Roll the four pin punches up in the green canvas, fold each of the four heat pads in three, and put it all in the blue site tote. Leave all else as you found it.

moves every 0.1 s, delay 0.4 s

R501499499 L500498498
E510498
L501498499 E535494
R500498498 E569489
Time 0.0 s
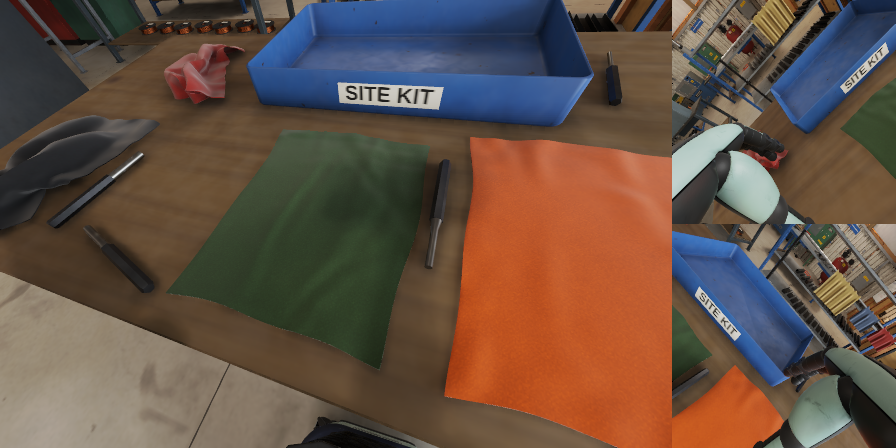C554 R543508286500600500526500597081t513490603i518589604m503590605e600490232 L437505308500600500474500403080t513510603i518411604m503410605e379508261 E516531

E598485
E613483
E609483
E587486
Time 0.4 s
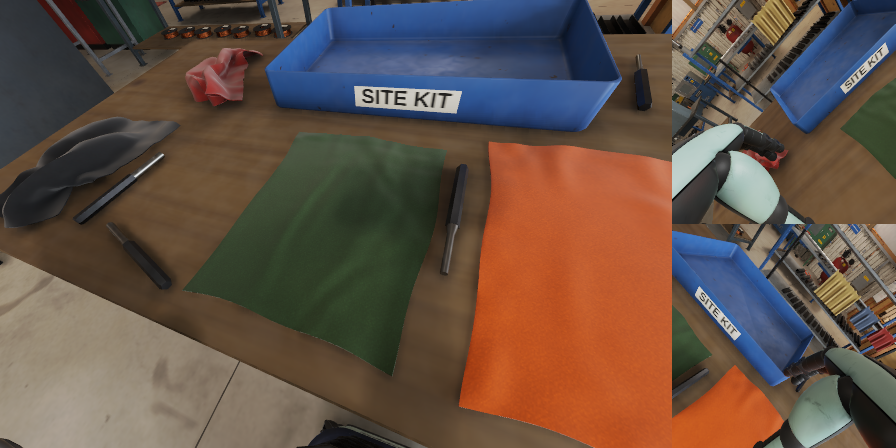C553 R548508283500600500533500594081t513490603i518589604m503590605e601490224 L443505312500600500467500406080t513510603i518411604m503410605e382508270 E521530

E552492
R500499499
hold
hold
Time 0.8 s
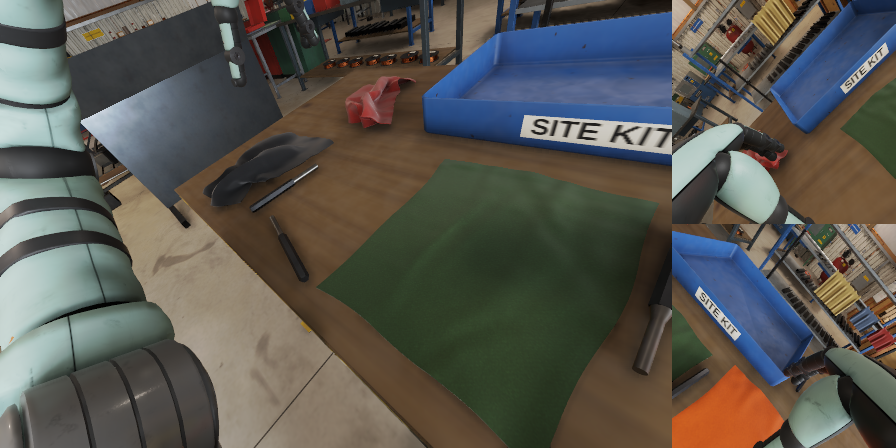C541 R567512254500600500571500570081t513490603i518589604m503590605e589494179 L486509326500600500429500429080t513510603i518411604m503410605e413512315 E548526

hold
hold
hold
hold
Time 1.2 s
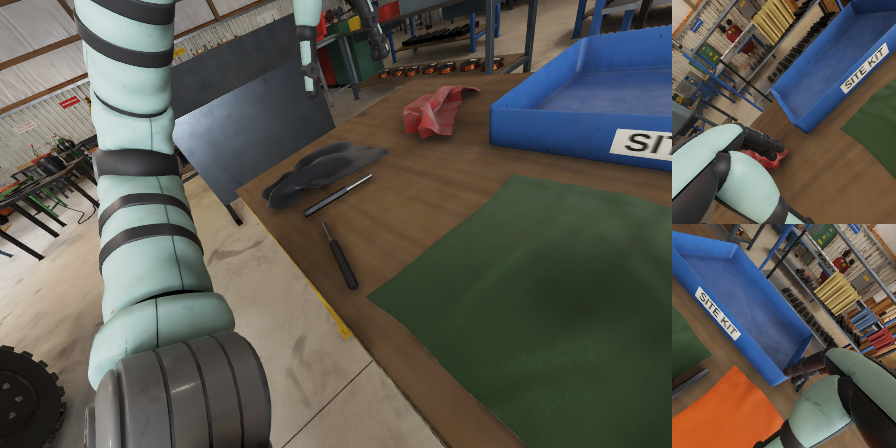C537 R570513245500600500580500561081t513490603i518589604m503590605e582495168 L499510327500600500421500439080t513510603i518411604m503410605e424514325 E555525

R500499499 L499499499
R500500499e502499500 Le498497499
Re502497499 L500499498e496494498
Re501495498 Le494491497
Re502495498 Le493490497
Re502493498 L500499499e492488496
R501500499e501492497 Le490486495
Re501491497 Le490485495
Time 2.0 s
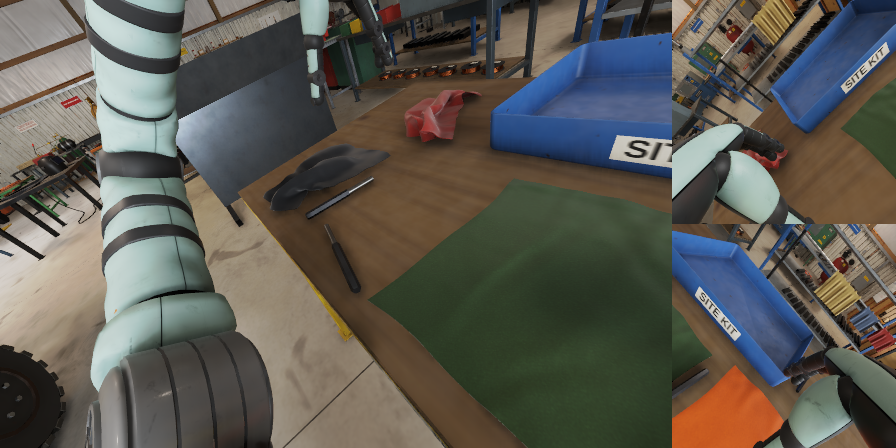C537 R571516246500600500580500560081t513490603i518589604m503590605e583497168 L500513328500600500420500439080t513510603i518411604m503410605e424515326 E555525

Re500489497 Le489483494
Re500488497 Le489480494
Re500488497 Le489479494
Re499487497 L500500499e489477494
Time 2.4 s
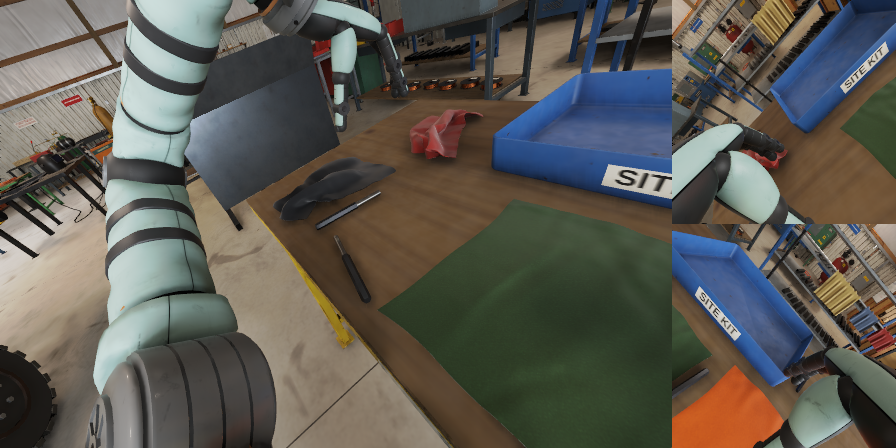C536 R575524248500600500580500560081t513490603i518589604m503590605e586501168 L505521331500600500420500440080t513510603i518411604m503410605e425518327 E555525

R500500499e499487497 Le490476494
Re499486497 Le491476494
Re498487498 L499499499e492476495
Re498487498 Le493476495
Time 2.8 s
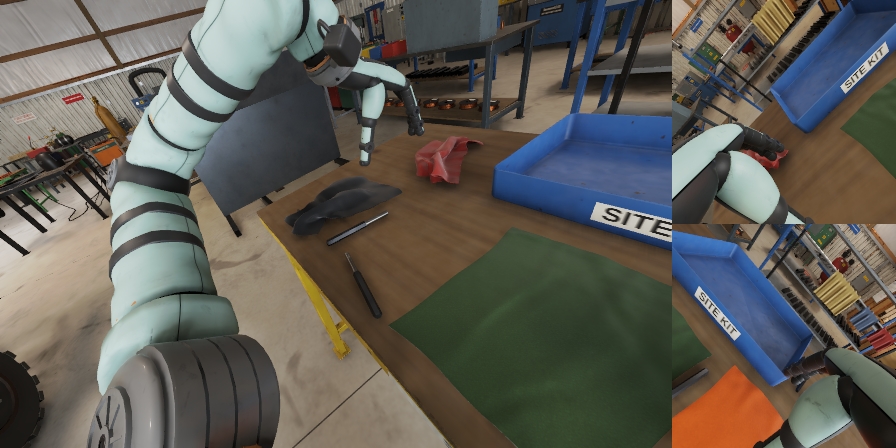C534 R581536252500600500581500559081t513490603i518589604m503590605e591507170 L511533335500600500419500441080t513510603i518411604m503410605e426521330 E555525

Re498487498 Le495476496
Re498488499 Le496476496
Re499489499 Le497477497
R499499498e498489499 Le498477497
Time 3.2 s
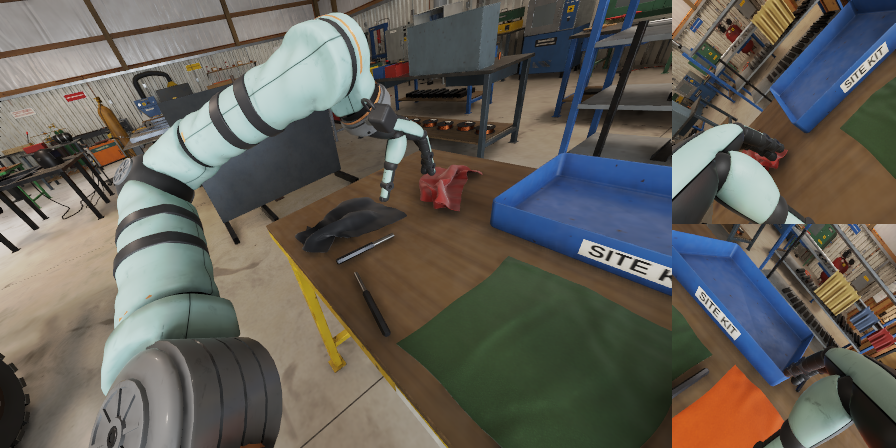C533 R587549256500600500581500558081t513490603i518589604m503590605e596513172 L518546339500600500419500442080t513510603i518411604m503410605e428524332 E555525

Re498489499 L499498498e498478498
Re498489500 L499497498e499477498
Re498489500 Le500476498
R499498499e498489500 Le501477499
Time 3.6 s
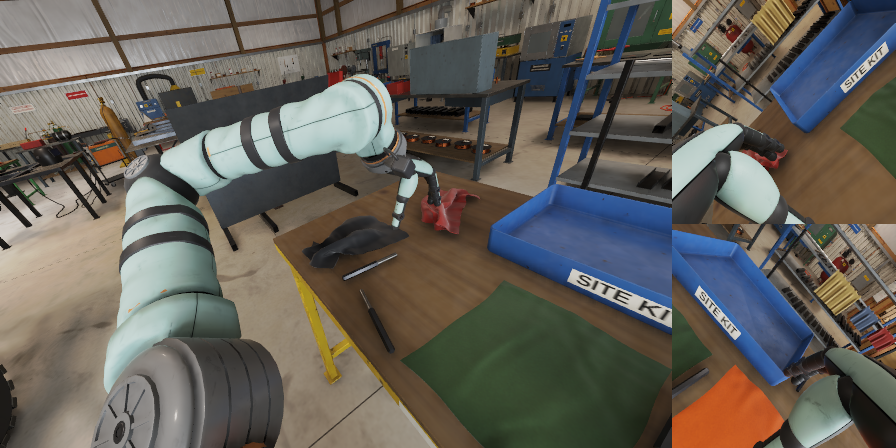C531 R593561259500600500582500558081t513490603i518589604m503590605e600519175 L525558343500600500418500442080t513510603i518411604m503410605e432525335 E555525

Re499491500 Le502481500
Re499494500 L500498499e502485500
Re499495500 Le502489500
R500497499 L500496499
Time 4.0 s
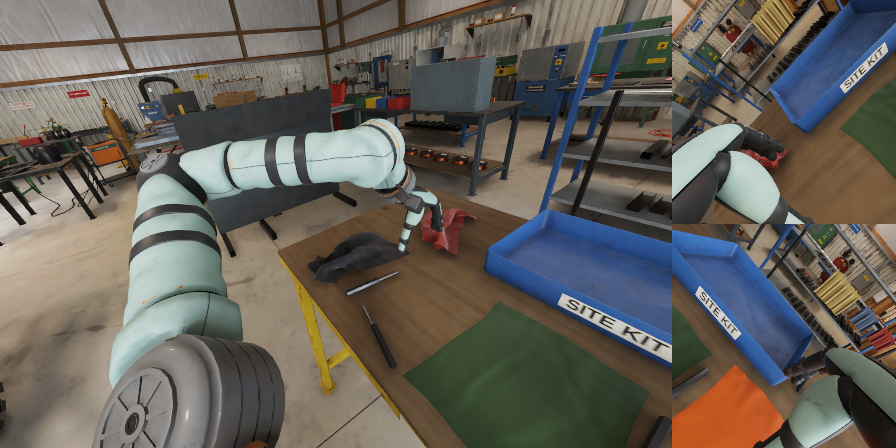C530 R598572262500600500582500557081t513490603i518589604m503590605e603524177 L530569347500600500418500442080t513510603i518411604m503410605e436526337 E555525

Re499497500 Le501493500
hold
hold
hold
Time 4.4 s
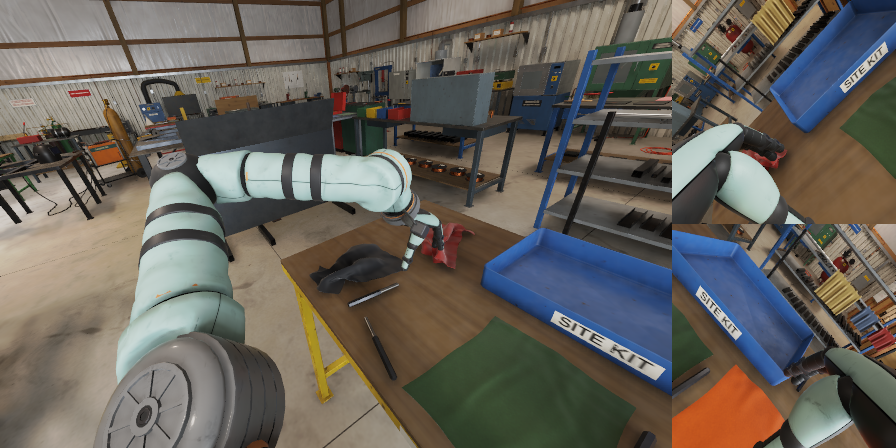C529 R601579264500600500582500557081t513490603i518589604m503590605e606529180 L534576349500600500418500443080t513510603i518411604m503410605e440527340 E555525

hold
hold
E498501
E482510
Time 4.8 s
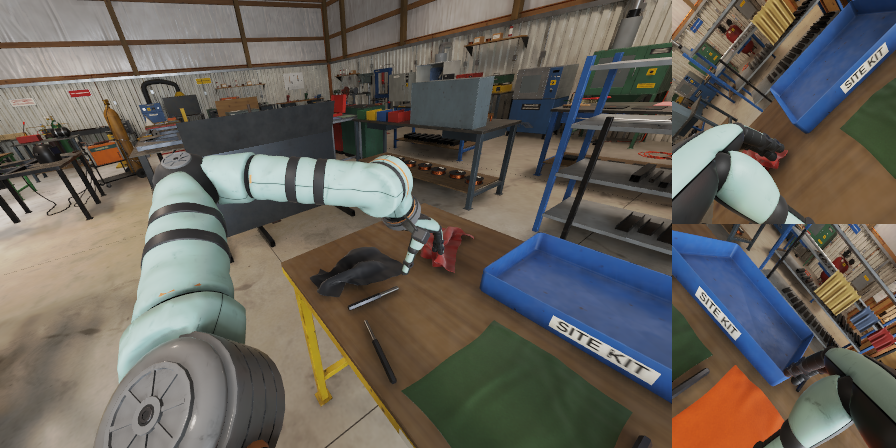C529 R602581265500600500582500557081t513490603i518589604m503590605e607529180 L534578350500600500418500443080t513510603i518411604m503410605e441527340 E555525

E453526
R500498498 E419545
E392560
E379567
E383565
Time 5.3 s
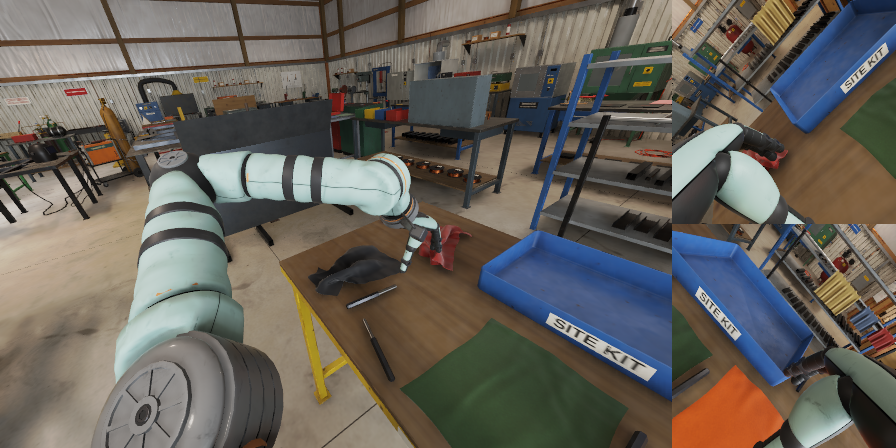C529 R601580267500600500581500559081t513490603i518589604m503590605e607529182 L532577350500600500419500441080t513510603i518411604m503410605e438526339 E554526

L500498498 E403554
E437535
hold
hold
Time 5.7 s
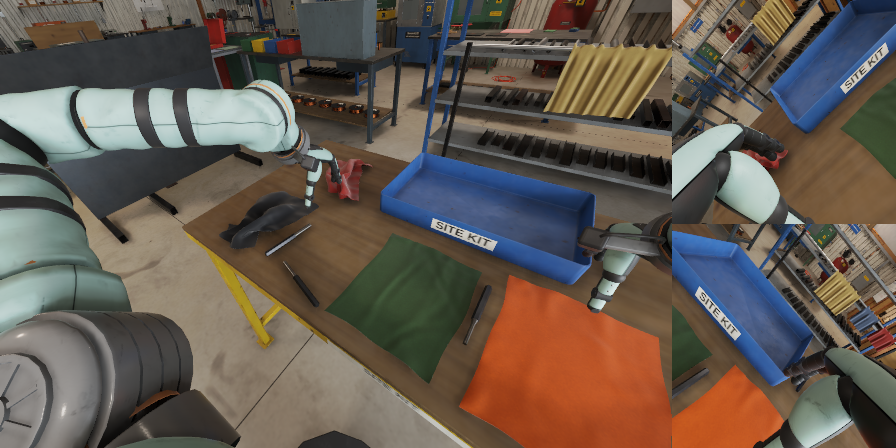C544 R576574307500600500551500586081t513490603i518589604m503590605e616523232 L479571355500600500450500414080t513510603i518411604m503410605e398520307 E530539

hold
hold
hold
hold
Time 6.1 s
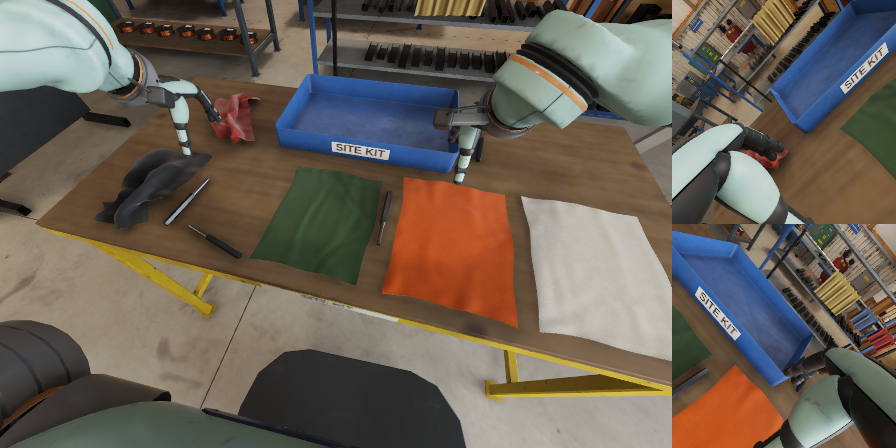C556 R546570331500600500519500598081t513490603i518589604m503590605e608519273 L438567345500600500481500402080t513510603i518411604m503410605e377516272 E511550

hold
B501499507
B504496521
B508493537
B510491551
B512489560
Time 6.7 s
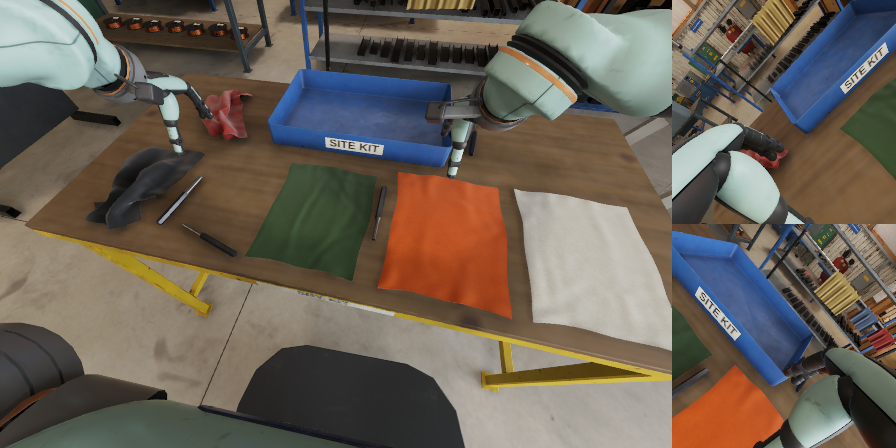C556 R544570332500600500518500598081t513490603i518589604m503590605e607519274 L437567344500600500482500402080t513510603i518411604m503410605e377516271 E510550

B513488565
B513488564
B512489558
B510491547
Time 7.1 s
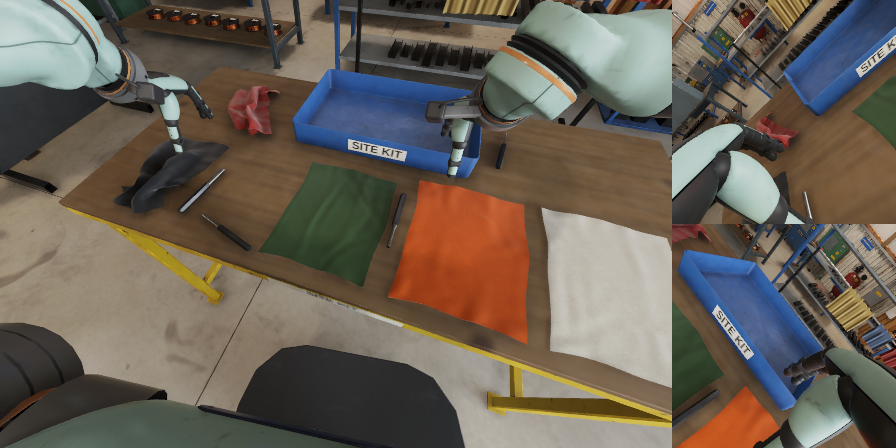C556 R545570332500600500518500598081t513490603i518589604m503590605e608519272 L437567344500600500482500402080t513510603i518411604m503410605e378516274 E510550

B507494533
B503497517
hold
hold
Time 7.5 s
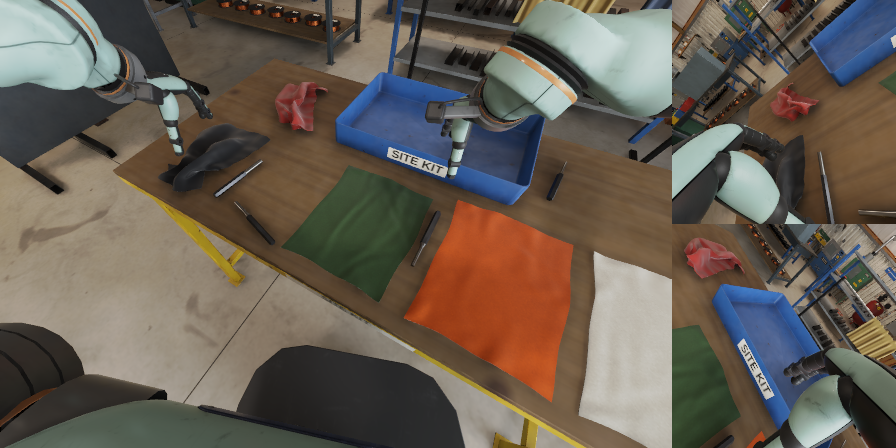C557 R544570331500600500518500598081t513490603i518589604m503590605e607519272 L437567344500600500482500402080t513510603i518411604m503410605e377516273 E510550

hold
hold
hold
hold
